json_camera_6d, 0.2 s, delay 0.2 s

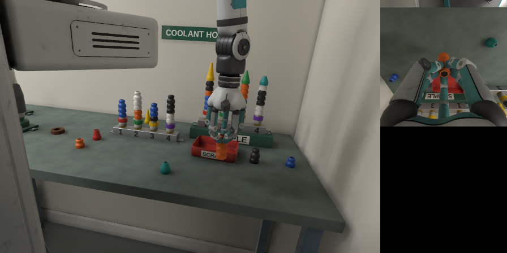R 96 31 663, -5 94 33, -42 -32 85, 18, tips 0 -14 146, 16 -5 146, 11 14 146, -10 15 146, -16 -5 146. Base. Camera 1231, 6 -94 -33
{"arm": {"position": [0.096, 0.031, 0.663], "rotation": [-0.907, 0.092, -0.411, -0.418, -0.321, 0.850], "gripper": 0.018, "thumb": [0.000, -0.014, 0.146], "index": [0.016, -0.005, 0.146], "middle": [0.011, 0.014, 0.146], "ring": [-0.010, 0.015, 0.146], "little": [-0.016, -0.005, 0.146]}, "base": [0.000, 0.000, 0.000]}

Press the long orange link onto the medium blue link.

{"arm": {"position": [0.034, -0.037, 0.715], "rotation": [-0.907, 0.090, -0.412, -0.418, -0.325, 0.849], "gripper": 0.036, "thumb": [0.000, 0.021, 0.116], "index": [-0.029, 0.010, 0.097], "middle": [-0.017, -0.023, 0.098], "ring": [0.017, -0.023, 0.099], "little": [0.028, 0.009, 0.099]}, "base": [0.000, 0.000, 0.000]}
